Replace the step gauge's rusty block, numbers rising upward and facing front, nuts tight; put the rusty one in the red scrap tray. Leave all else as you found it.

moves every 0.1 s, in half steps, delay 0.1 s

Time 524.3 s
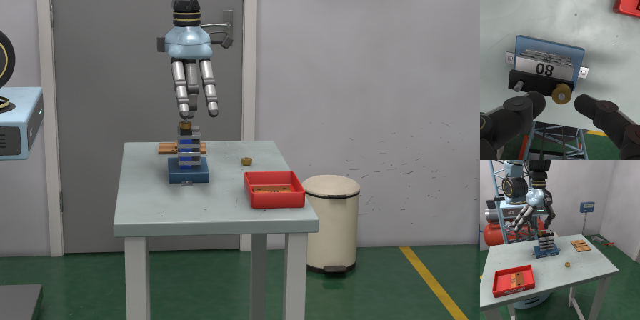C517 R475599679500600500529500404030t500472676i530623658m500526679r470624658e395447663

R543518536500424500500
R545524539500422500500
R544524540500422500500
R545524539500422500500
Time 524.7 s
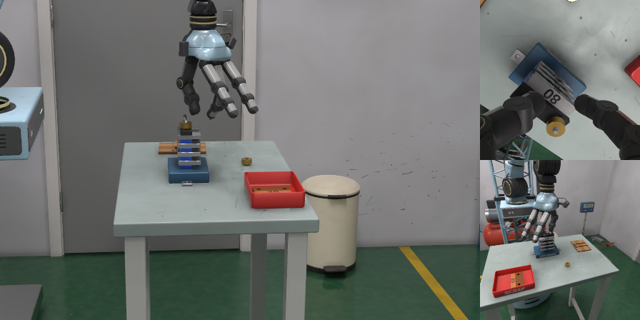C517 R484603686500600500575500434031t500472676i530624657m500526679r470624657e403450668

R545524539500420500500
R545524539500420500500
R544524540502422498500
R546524541502422498500
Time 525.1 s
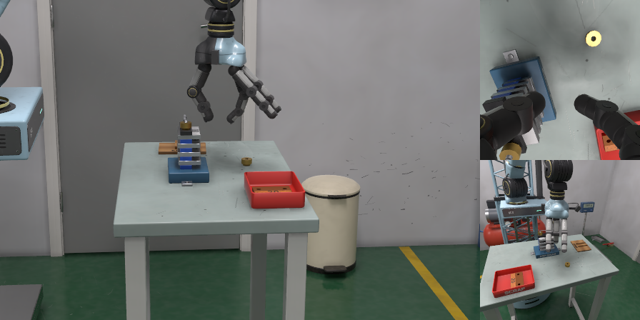C517 R494608695500600499599500487031t500472676i530624657m500526679r470624657e415455672

R545526539500422500500
R543530536500420500500
R538536533500420498500
R531546525502422498500
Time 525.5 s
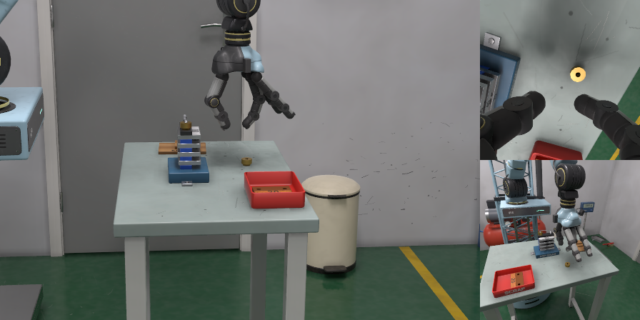C517 R503614703500600499590501544031t500472676i530624657m500526679r470624657e426461673

R520550519502426500500
R512546509500438500500
R503534503500456498500
R500516500500478498500
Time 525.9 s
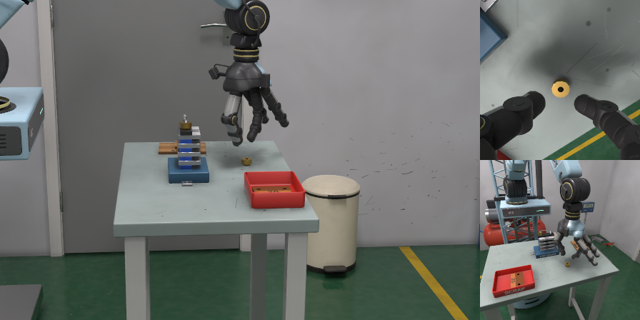C517 R507624706500600499558501582031t500472676i530624657m500526679r470625657e437467672

hold
R500500500
hold
R500506498t500498500m500502499
